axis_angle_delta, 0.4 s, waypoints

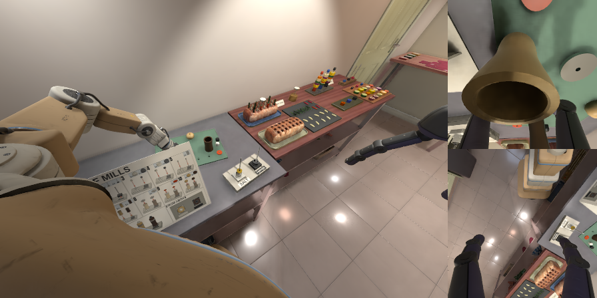R 375 -165 438, 0 0 -100, 0 100 0, 126, tips 0 -74 146, 0 74 147. L 408 470 34, 31 -20 -93, 54 84 0, 20, tips 0 18 145, 0 -18 146. Base. Head 30 48. Camera 84 42 678, 58 33 -75, 50 -87 0

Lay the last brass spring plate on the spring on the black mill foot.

right position: 0.0 0.0 0.0; rotation: 0.53 -0.85 0.00 0.1
left position: 0.2 -0.2 9.4; rotation: 0.03 -0.13 -0.99 2.6; gripper: 0.6; thumb: 0.0 -0.4 -0.1; index: 0.0 0.7 -0.2
base: 0.0 0.0 0.0
